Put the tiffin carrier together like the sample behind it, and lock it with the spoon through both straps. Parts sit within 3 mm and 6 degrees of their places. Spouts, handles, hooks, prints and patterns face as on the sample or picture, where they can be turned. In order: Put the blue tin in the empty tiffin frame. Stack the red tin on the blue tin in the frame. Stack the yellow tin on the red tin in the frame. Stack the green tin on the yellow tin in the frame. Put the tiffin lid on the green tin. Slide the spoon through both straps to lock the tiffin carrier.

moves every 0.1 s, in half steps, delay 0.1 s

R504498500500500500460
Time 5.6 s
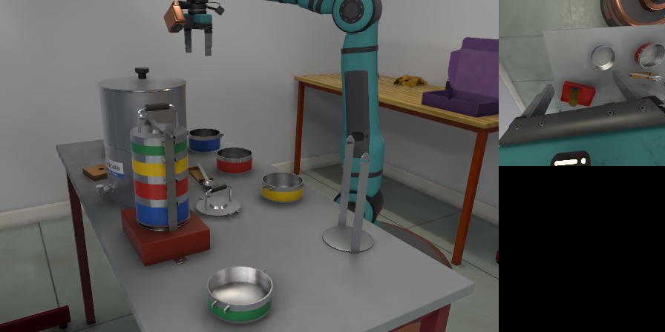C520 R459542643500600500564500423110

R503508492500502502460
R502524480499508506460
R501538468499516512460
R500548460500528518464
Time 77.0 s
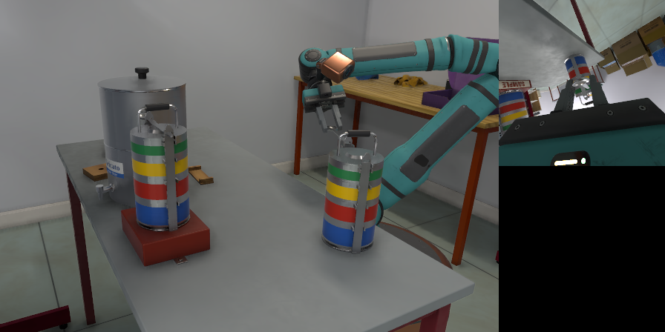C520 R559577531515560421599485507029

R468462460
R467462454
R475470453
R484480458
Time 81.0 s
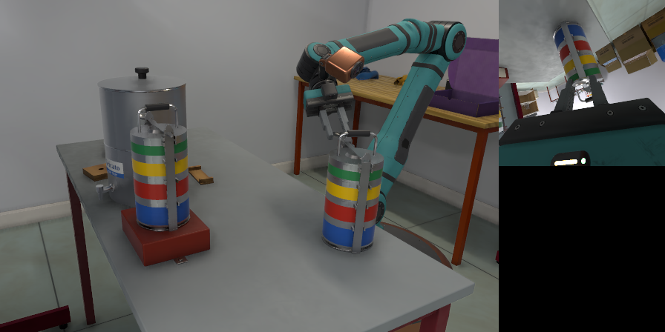C520 R556570492516560422598484508029

R501498488
hold
hold
R500498500
hold
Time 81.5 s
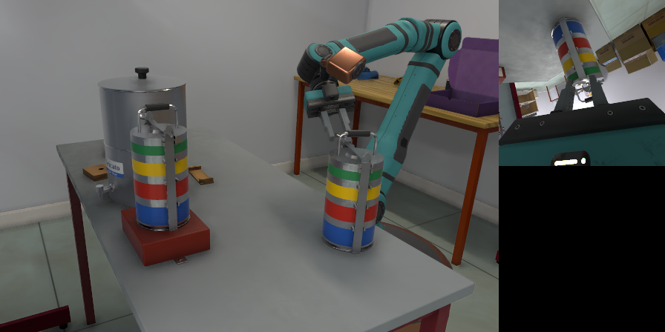C520 R556570490516560421598484508029

hold
hold
hold
R502498500
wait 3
R500498498
R501500494
R501500488
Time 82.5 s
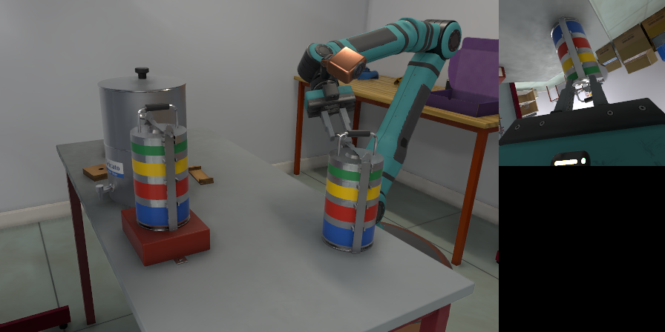C520 R556570490516560421598484508029

R502500482
R502498480
R500498480
R500498480
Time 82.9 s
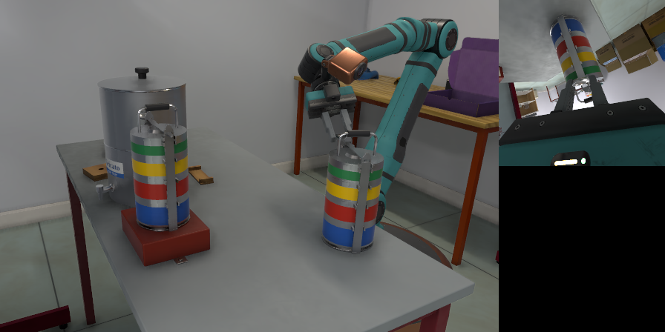C520 R556570487516560422598484508029

R500498480
R502498484
R501498486
hold
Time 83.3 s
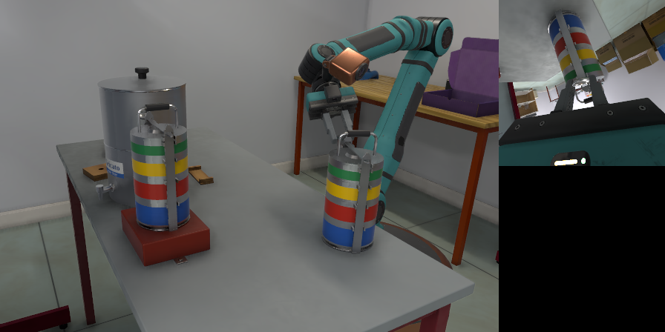C520 R556570484516560422598484508029

hold
hold
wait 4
R500498500500500500527
hold
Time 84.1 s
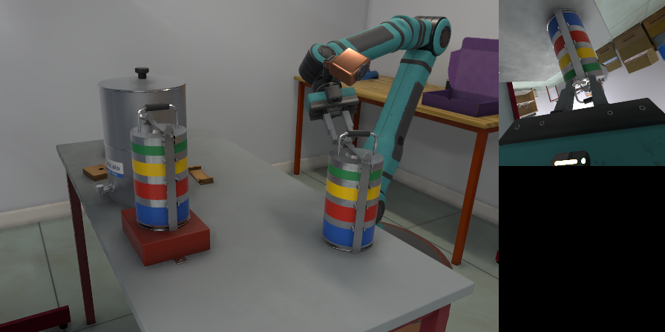C520 R556570483516560421598484508029

hold
hold
R499492506
R498478518
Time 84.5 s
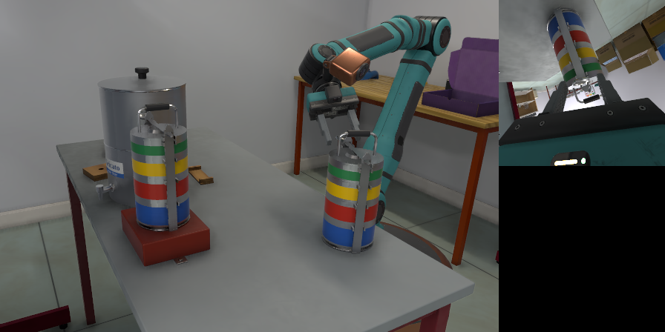C520 R556570483516560422598484508056

R494456536
R490430555
R487410569
R484400577
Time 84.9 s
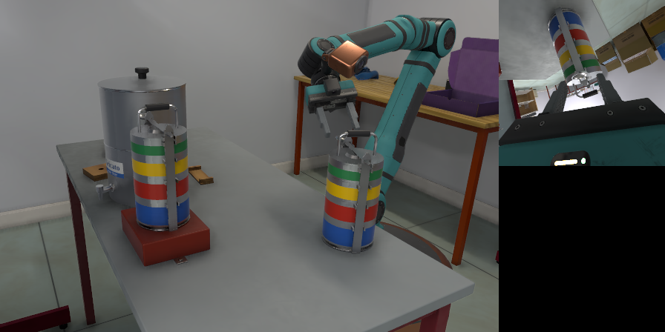C520 R556565487516560421598484508056

R484404573
R487420563
R491442545
R495466528
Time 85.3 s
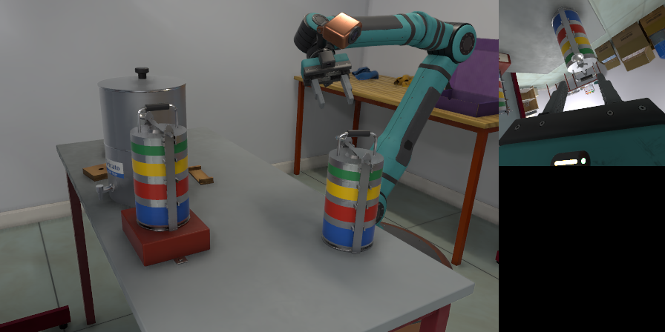C520 R553551498516560421598484508056

hold
hold
hold
hold
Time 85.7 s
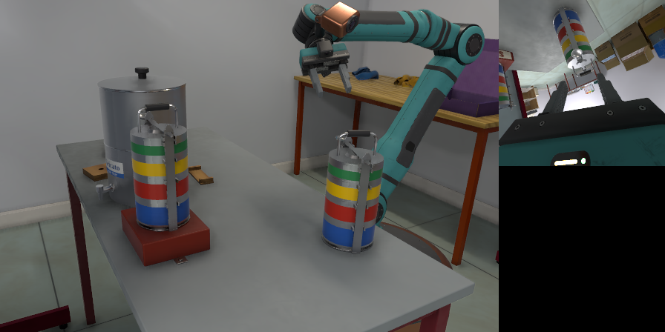C520 R553547502516560421598484508056

hold
hold
hold
hold
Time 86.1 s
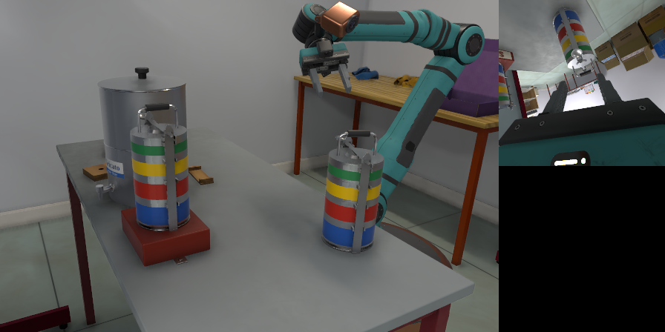C520 R553547502516560422598484508056

hold
hold
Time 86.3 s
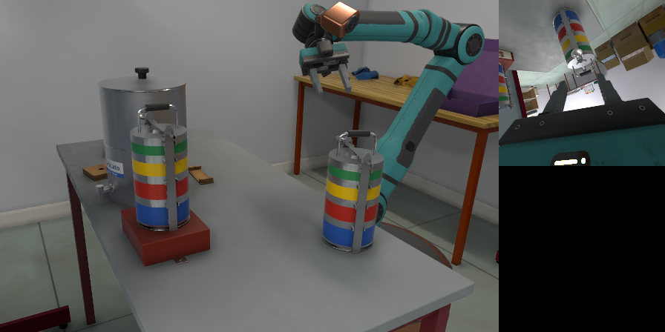C520 R553547502516560422598484508056

R500498500
done
